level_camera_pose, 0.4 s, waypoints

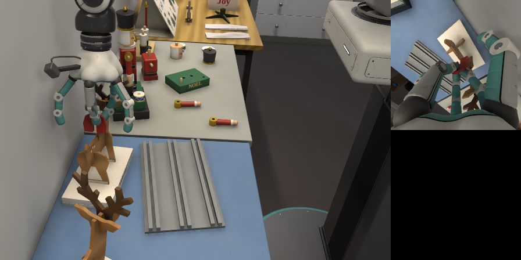R -180 465 700, -2 98 -20, 11 20 97, 5, tips 0 -5 146, 70 -23 147, 7 11 144, -7 11 144, -70 -23 147. Base. Camera 637, 3 57 82, 100 -6 0
R455616425498598480511520597005t500500500i500500500m500500500r500500500l500500500 B500500500

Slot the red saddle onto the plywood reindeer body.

R455618425498598480510521597000t500517489m493489492r506489492
